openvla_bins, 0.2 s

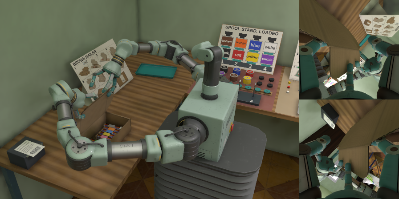R -235 -48 1515, -47 88 -10, 88 46 -11, 94, tips 0 -55 146, 46 30 146, -49 25 146. L -299 19 1412, 17 20 97, -79 -56 25, 94, tips 0 55 147, 45 -30 146, -50 -25 147. Base. Camera 1817, -1 -84 -54

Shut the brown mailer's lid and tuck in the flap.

129 134 131 146 115 133 169 128 128 128 128 127 128 128 129 128 129 134 131 127 123 151 169 128 128 128 128 128 128 128 127 128 128 128 128
